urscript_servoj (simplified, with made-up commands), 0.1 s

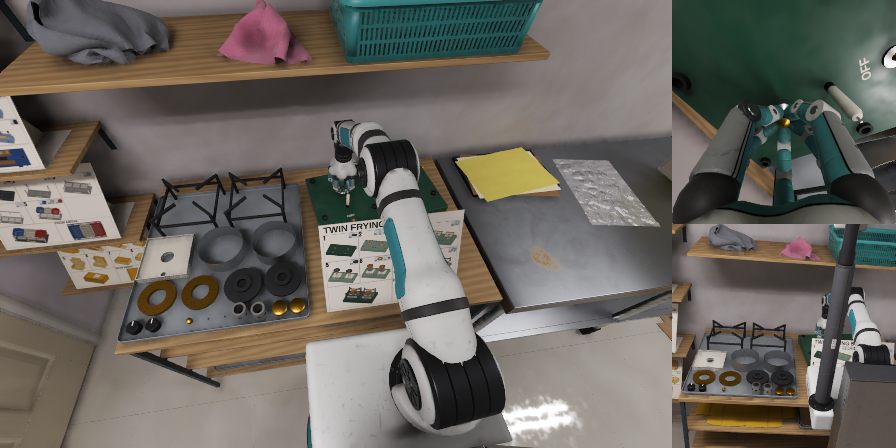R joints -4 68 53 0 58 -102, 771 47 93, 1 0 -100, -27 96 0, 11, tips 0 -14 146, 13 -5 145, 8 10 146, -8 10 146, -13 -4 145. Torso joints 839. Base. Camera 17 178 896, 59 -8 -81, -14 -99 0
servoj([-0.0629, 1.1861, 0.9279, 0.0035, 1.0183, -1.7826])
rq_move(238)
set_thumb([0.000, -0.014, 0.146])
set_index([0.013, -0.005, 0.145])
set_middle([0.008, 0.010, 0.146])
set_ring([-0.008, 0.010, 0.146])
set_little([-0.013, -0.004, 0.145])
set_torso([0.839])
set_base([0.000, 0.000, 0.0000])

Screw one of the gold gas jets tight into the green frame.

servoj([-0.0633, 1.1827, 0.9348, -0.0010, 1.0157, -1.3436])
rq_move(255)
set_thumb([0.000, -0.001, 0.138])
set_index([-0.002, -0.002, 0.136])
set_middle([-0.002, -0.002, 0.137])
set_ring([0.003, -0.002, 0.137])
set_little([0.002, -0.003, 0.136])
set_base([0.000, 0.000, -0.0002])
